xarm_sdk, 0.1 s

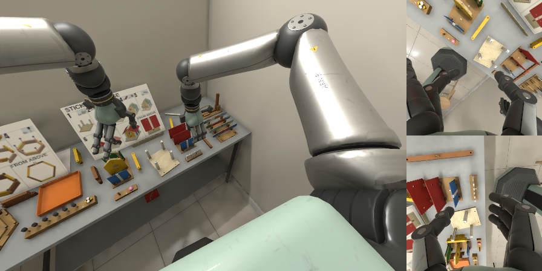R 574 -175 183, -1 0 -100, -99 -17 1, 63, tips 0 -47 145, 23 34 146, 0 34 146, -23 34 146. L 575 92 294, 1 -1 -100, 71 -71 1, 63, tips 0 47 145, 23 -103 129, 0 -34 147, -23 -103 129. Base. Camera 129 -32 685, 62 -26 -74, -39 -92 0
right.set_servo_cartesian([574.3, -175.0, 183.1, 179.6, 0.0, -80.4])
right.set_gripper_position(427)
right.move_thumb(0.0, -46.7, 144.9)
right.move_index(23.0, 34.3, 146.5)
right.move_middle(0.0, 34.3, 146.5)
right.move_ring(-23.0, 34.3, 146.5)
left.set_servo_cartesian([575.2, 92.2, 293.7, 179.4, 0.1, 45.2])
left.set_gripper_position(427)
left.move_thumb(0.0, 47.3, 145.1)
left.move_index(23.0, -102.7, 128.9)
left.move_middle(0.0, -33.8, 146.9)
left.move_ring(-23.0, -102.7, 128.9)
base.move(0.0, 0.0, 0.0)

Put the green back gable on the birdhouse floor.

right.set_servo_cartesian([605.9, -163.1, 163.1, 180.0, 0.0, -80.5])
right.set_gripper_position(337)
right.move_thumb(0.0, -36.7, 144.9)
right.move_index(23.0, 29.3, 146.5)
right.move_middle(0.0, 29.3, 146.5)
right.move_ring(-23.0, 29.3, 146.5)
left.set_servo_cartesian([594.8, 119.0, 273.9, 179.0, -0.1, 55.2])
left.set_gripper_position(306)
left.move_thumb(0.0, 38.3, 145.1)
left.move_index(23.0, -102.6, 129.3)
left.move_middle(0.0, -22.8, 146.9)
left.move_ring(-23.0, -102.6, 129.3)
base.move(0.0, 0.1, 0.0)
